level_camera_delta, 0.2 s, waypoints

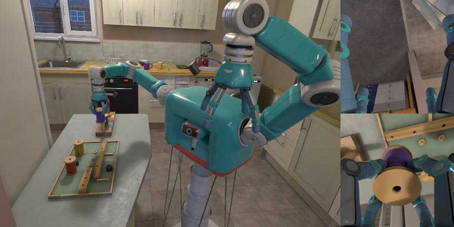R -357 479 1089, -1 100 0, -76 -1 -65, 38, tips 0 -26 122, 26 0 122, 0 26 121, -26 0 122. L 145 199 464, 0 100 0, -64 0 77, 126, tips 0 73 123, 73 0 123, 0 -73 123, -73 0 123. Base. Camera 703, 2 39 92, 100 -5 0

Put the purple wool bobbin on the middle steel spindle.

R472480599502496500486t500514494i479500491m500480491r521500491 L499500499500500500500 B499500501
